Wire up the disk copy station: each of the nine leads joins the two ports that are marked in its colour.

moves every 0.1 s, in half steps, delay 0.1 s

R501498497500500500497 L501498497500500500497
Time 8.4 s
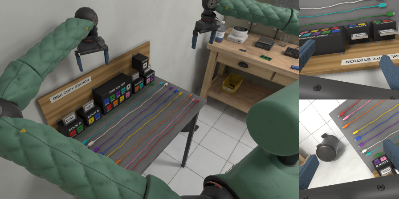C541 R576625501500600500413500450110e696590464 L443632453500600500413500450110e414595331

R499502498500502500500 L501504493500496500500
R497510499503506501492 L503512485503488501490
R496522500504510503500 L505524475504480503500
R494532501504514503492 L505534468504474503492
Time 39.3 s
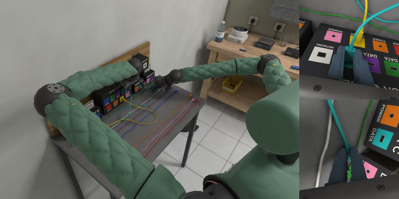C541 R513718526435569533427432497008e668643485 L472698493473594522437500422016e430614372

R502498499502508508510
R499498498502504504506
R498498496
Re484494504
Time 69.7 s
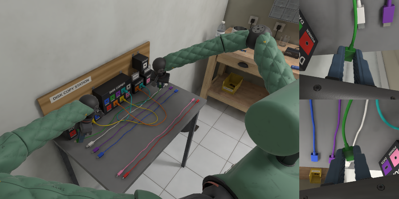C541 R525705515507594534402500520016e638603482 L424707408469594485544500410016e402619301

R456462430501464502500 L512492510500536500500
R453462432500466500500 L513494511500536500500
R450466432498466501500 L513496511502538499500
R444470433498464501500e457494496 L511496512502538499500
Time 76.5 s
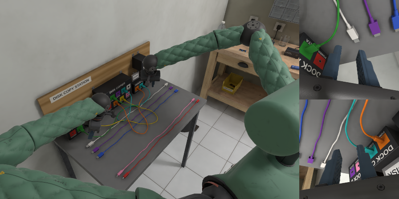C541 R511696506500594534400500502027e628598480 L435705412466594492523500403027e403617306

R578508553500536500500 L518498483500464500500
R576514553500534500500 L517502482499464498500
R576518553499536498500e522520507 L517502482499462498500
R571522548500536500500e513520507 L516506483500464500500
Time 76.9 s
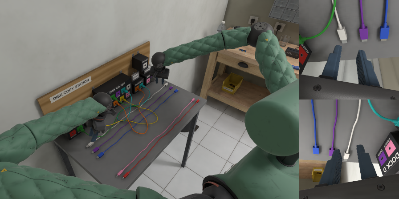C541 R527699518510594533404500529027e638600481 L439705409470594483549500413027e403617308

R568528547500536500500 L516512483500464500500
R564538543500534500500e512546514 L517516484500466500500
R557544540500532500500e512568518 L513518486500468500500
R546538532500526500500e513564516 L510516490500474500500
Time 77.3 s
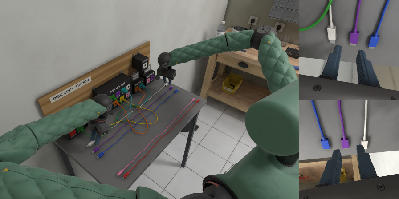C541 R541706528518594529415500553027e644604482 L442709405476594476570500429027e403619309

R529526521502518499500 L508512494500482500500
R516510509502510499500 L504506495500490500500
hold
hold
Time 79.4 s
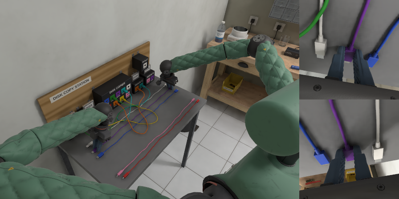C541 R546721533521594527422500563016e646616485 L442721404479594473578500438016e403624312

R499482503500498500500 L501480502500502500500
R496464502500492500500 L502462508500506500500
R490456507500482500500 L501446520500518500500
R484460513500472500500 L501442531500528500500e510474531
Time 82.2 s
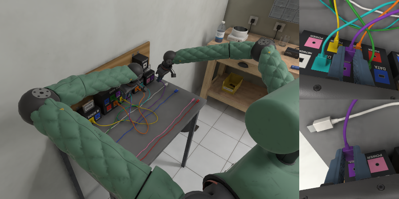C541 R525713543474594521436500423016e653623486 L473698479473594521438500421016e424612362

hold
hold
hold
hold
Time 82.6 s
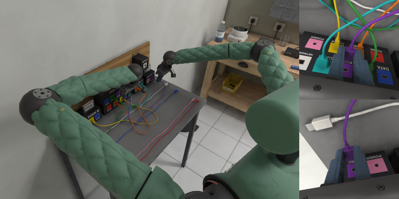C541 R525713544473594521437499422016e653623486 L473698479473594522437500422016e424612363

R498496496 L498498496
R495496496 L496496493
hold
L498496496
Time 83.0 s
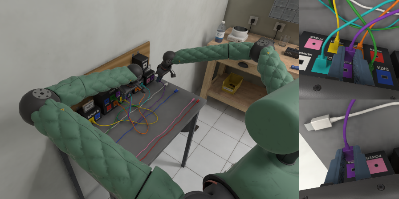C541 R524713544473594521437499422016e652623486 L472698479473594521437500422016e424612362

R500496496
hold
R497496499 L497498499
R489496508 L488498507
R478496514503500501500 L479498516
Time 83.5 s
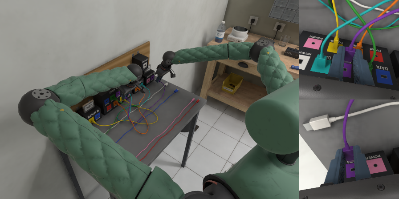C541 R524713544473594521437499422016e652623486 L472698479473594522437500422016e423612362

R476496515 L477498517502500499500
R481496515503500501500 L480496513
R487496509 L484496508
R488496507 L488496507501500502500
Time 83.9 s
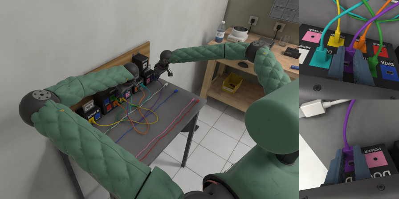C541 R520713547473594522437500422016e647624487 L468698483473594522437500422016e423613363

R488496507501500502500 L488498507
R484496508 L484498508
R483496511504500503500 L481498510504500503500
R482498512 L479498511
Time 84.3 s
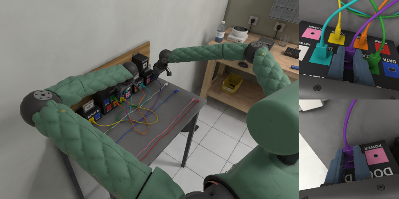C541 R518713549473594522437500422016e645625487 L466698484473594521437500422016e424614363

R483498511 L481498510
hold
hold
R496496500 L496498500
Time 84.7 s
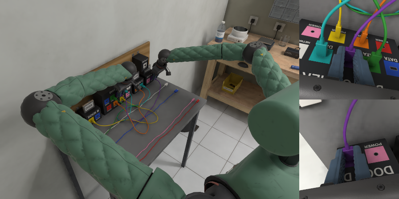C541 R517713549473594522437500422016e643626487 L465698485474594522437500422016e424615363

R502496495502500504500 L503496496504500503500
R503496494501500502500 L503496494501500502500
hold
hold
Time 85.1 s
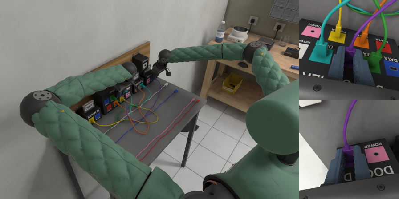C541 R517713549473594522437500422016e645625487 L465698485473594522437500423016e423614363

R502494495
hold
hold
hold
R502494495500500500510 L502496495500500500510
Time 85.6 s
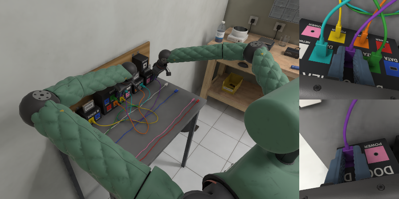C541 R517713549472593523437500422016e645625487 L465698485473594523437500423016e423614363

R503494494499500498508 L502496495500500500508
hold
R501494497
R499496498 L501498497
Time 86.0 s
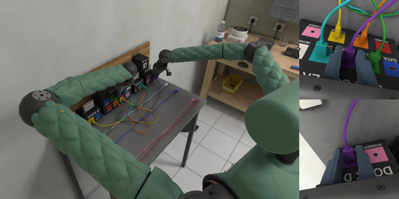C541 R518713549473594522437500422024e646625487 L466698484473594523437500423024e423614363

R505486493 L507488492
R515472485501502502500 L514472484500498500500
R533466469501512502500 L523464458500488500497
R551470455500524500497 L531468431500474500500
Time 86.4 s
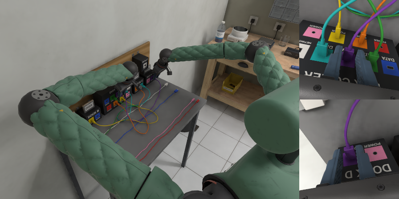C541 R519710548473593522437500423024e648623486 L467696483473594522437500422024e423612362

R560474450500532500500 L532478415500466500500
R561484449499536498500e532478492 L529486410500464500500e494488485
R555492455499536498500e521480493 L523494411499464498500e493492483
R552494457499536498500 L515500408499462498500e489498479
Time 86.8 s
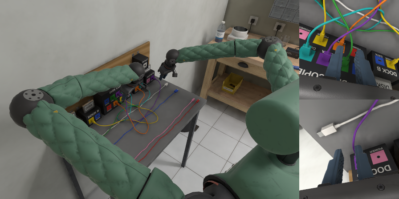C541 R532705538478593528421500438021e660617484 L474691466468593516456501410021e421607356

R552494457499538498500 L506504406497462499500
R551494459499538498500 L503506403497464499500
R549496460499536498500 L499508401499462498500
R547496461500536500500 L497510402500462500500e481508465
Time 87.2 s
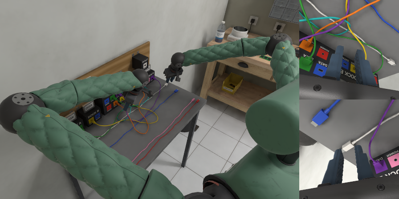C541 R543705529487594533407500463021e667613482 L477692446466594507482500402021e417606349

R546496462498536501500 L498510406500464500500e484506466
R546498462497536499500 L499510405499462498500
R546496462499536498500 L498510403497462499500
R545496460500536500500 L497510404498462501500
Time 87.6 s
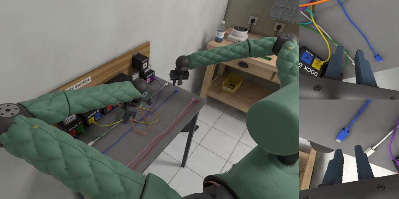C541 R555705520497594535400500493021e675611480 L477694423466594496515501401021e412608335

R546498462500536500500e508498498 L499510405500464500500e484512457
R546500462499536498500e505496497 L501510404499464498500e481512451
R546500462499536498500 L498510403499462498500e481518447
R544502463500536500500 L498516408500462500500e482524449
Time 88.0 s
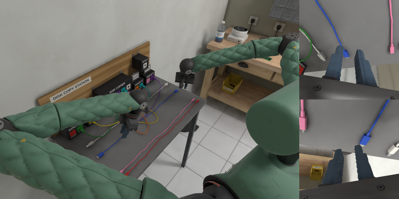C541 R564705513506594534402500517021e679610478 L476697405468594488538501407021e408609326

R541506467500536500500 L499522412500464500500e485528451
R541510467500536500500 L498530415497464499500e481532447
R538514469499536498500 L497538422499464498500e486534453
R532520471497534499500 L496542429500466500500
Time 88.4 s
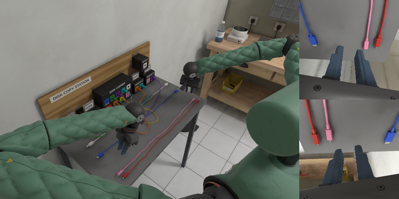C541 R573706506515594531410499544021e684611477 L476702385473594479562500422021e404615312

R524520478498528501500 L497540443500472500500
R519514485500520500500 L497530461500480500500
R511508492500510500500 L499514480500490500500
hold
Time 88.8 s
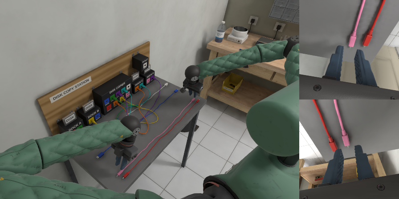C541 R579711501521594527421500562021e685613477 L475711373478594474577501437021e402621303

L504498498
hold
hold
hold
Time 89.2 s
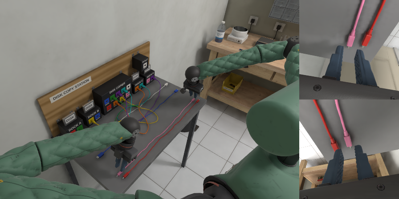C541 R579711501521594526422500562021e685614477 L475711372479594474578500437021e402622302

L502498499
R503496501 L503496501
L503496501
hold
R501498497
hold
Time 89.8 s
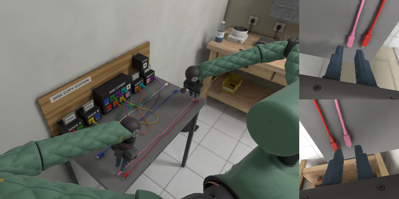C541 R579711501521594526422500562021e685614477 L476711373479594474578500437021e402621303

R501502497 L502504499
R502516499 L502518499
R500528500 L499528498
R500532500500502500500 L499532498
R499528498 L499528498
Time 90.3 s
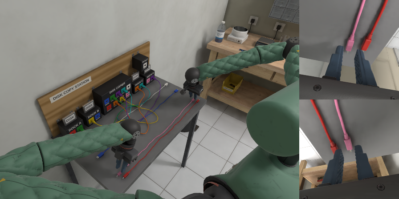C541 R579715501521594526422500562021e685615478 L476715373479594474578500437021e402624304

R501524497e480508509 L501522497e504508520
R502514499 L502514499500500500500
R502504499 L502506499
hold
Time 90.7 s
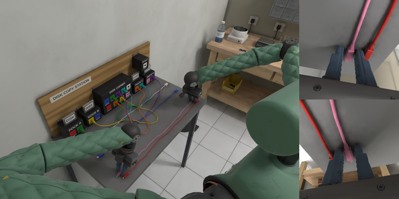C541 R579721501522594526422500563021e683617479 L475720373479594473578500437021e401625306

R501498497502500499479 L501498497500500500479
hold
hold
hold
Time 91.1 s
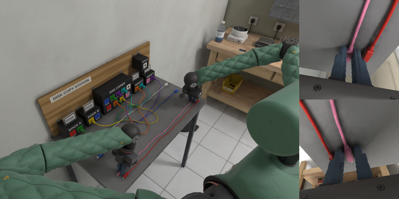C541 R579721501522594527422500563010e682617479 L476721373479594473578500437010e401626306

hold
R500486500 L500484500
R496470502500498500500 L498466505500502500500
R479458516500488500500 L486450530500512500500
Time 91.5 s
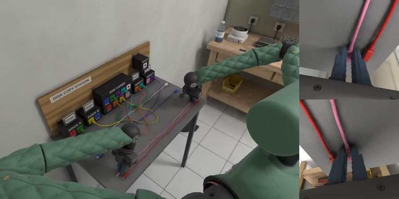C541 R579720501522594527422500563010e682617479 L475720373479594473578500437010e401625306

R457458530500478500500 L472446558500524500500
R443460542500470500500 L464446578500532500500e509464534
R438464545500466500500 L464448585501536502500e514460543
R438468542501466502500 L471450590501538502500
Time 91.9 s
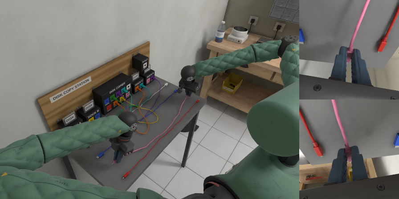C541 R571712507518594529414501551010e678613479 L470709384475594477567499426010e403619308

R446474535501466502500e457492509 L483456591500538500500
R451476531501466502500 L494462596500538500500
R455482526500466500500 L506472596503536501500
R458488523500466500500 L519480599503536501500e525488584
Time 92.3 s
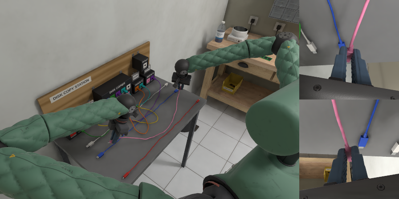C541 R557706516509594533403500524010e670610481 L466699407469594485541499409010e407612323

R458490520501466502500 L528486599501536502500e530484590
R462492518501466502500 L533490600500538500500e534490593
R464494517500468500500 L535490599502536499500
R463494515500466500500 L533490600502536499500
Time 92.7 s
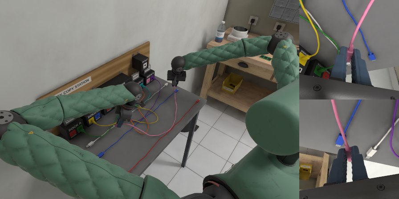C541 R548705521500594534400500499010e666611482 L471697430466594495514499401010e414608341

R465496512500466500500 L532492598502536499500
R465496512501466502500 L533490600503538501500
R465496512501466502500 L533490600503538501500e540504576
R468496512500468500500 L534490598502536499500e540506571
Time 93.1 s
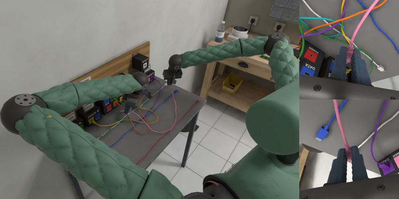C541 R541705524492594533403500476010e664612482 L477696450466594503489500401010e419608353

R465496512500468500500 L535490599502536499500e543510572
R463498511501466502500 L533490600500536500500
R464500513501466502500 L531492597500536500500
R462504514502466499500e462518509 L528504594502536499500
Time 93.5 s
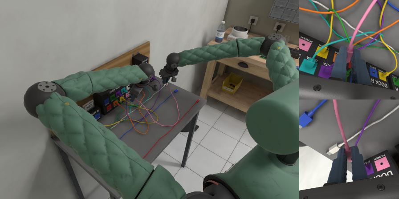C541 R533705527484594530412500452010e661614483 L485694472468594512463499407010e428608368

R459508513502468499500 L519524587503536501500
R457516516500468500500 L501552565503528501500
R454526520500468500500 L483576541502518499500
R462526518500476500500 L478572518502508499500
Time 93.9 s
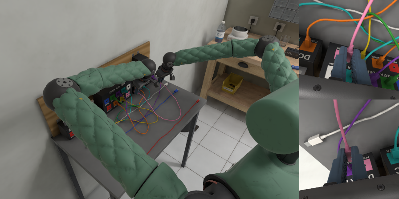C541 R524708531477594525427500432010e654617485 L489700491472594520440499420010e435614379

R470522512501484502500 L483552507
R484510504501492502500 L492524502
R497500499
L500496496
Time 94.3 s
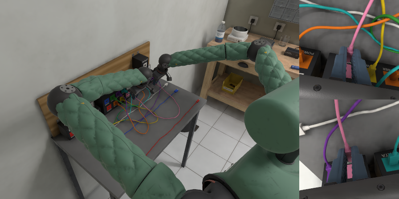C541 R518713535473594521437500423010e649623486 L485712495473594521437500422010e435621381

R501496497
hold
hold
L498498496
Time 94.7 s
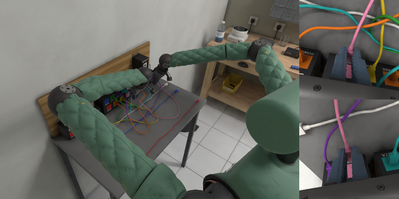C541 R518713535473594522437500423010e649623486 L486712494473594521438500422010e435621380

R498496496 L496498497
R498496496
hold
hold
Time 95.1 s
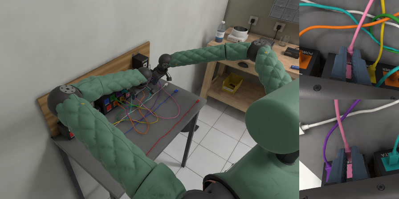C541 R518713535473594522437500423010e649623486 L485712495473594521438500422010e435622380

R489496506 L489496506500502500500
R480496513500498500500 L478496514
R474498516 L474498516e508512511
R478498514 L480498513
